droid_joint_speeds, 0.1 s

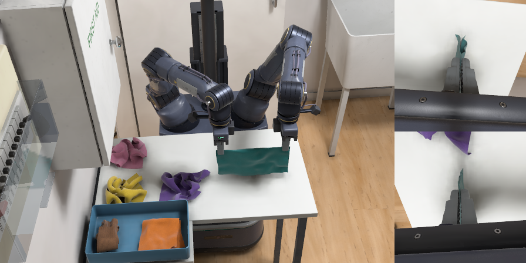R joints -27 43 14 55 -25 96 -51, 511 8 1020, 0 0 -100, -100 0 0, 2. L joints -4 26 11 68 -24 92 -77, 512 224 1021, 0 -1 -100, 100 0 0, 2. Torso joints 396. Base. Camera 1709 -53 2169, -75 -1 -66, 3 100 -5

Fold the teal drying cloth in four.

[0.00, 0.00, 0.00, 0.00, 0.00, 0.00, 0.00, 1.00, 0.00, 0.00, 0.00, 0.00, 0.00, 0.00, 0.00, 1.00, 0.000, 0.000, 0.000, 0.00]
